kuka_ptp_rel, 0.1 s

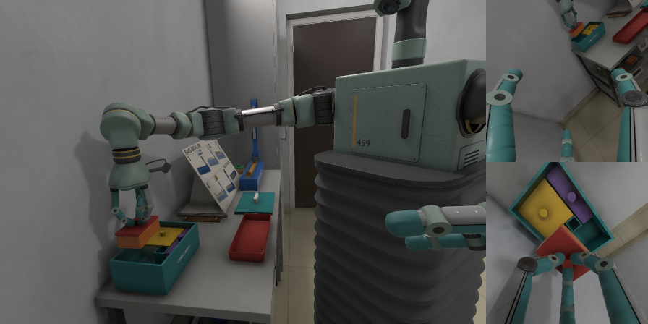R joints 83 34 -74 64 -144 121 100, 621 -295 1013, 1 -2 -100, 39 92 -2, 11, tips 0 -12 145, 11 8 145, -12 8 146. L joints 8 55 15 131 -108 79 -136, 429 251 1117, 53 -73 -43, -83 -55 -10, 142, tips 0 82 147, 71 -41 147, -71 -41 147. Torso joints 424. Base. Camera 654 328 1279, -47 -85 -24, -87 50 -6

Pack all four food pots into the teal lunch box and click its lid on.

R: PTP_REL {A1 -0.04, A2 -0.20, A3 -0.02, A4 -0.53, A5 0.05, A6 -0.26, A7 -0.17}
R: GRIP(6.7)
L: PTP_REL {A1 -0.06, A2 0.00, A3 0.08, A4 0.03, A5 0.02, A6 0.00, A7 -0.01}
